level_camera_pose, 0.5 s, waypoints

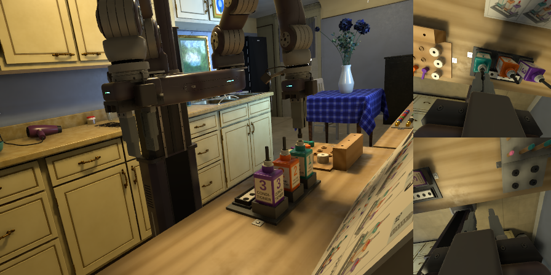R -133 118 485, 0 100 1, -68 1 -74, 30. L 240 161 728, 1 100 0, -67 0 -74, 6. Base. Camera 347, -3 23 97, 99 11 0
R467530371500600501432501426030 L560540432501600500433500426006 B500500500

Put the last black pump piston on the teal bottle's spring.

L560542432500600499433499426004
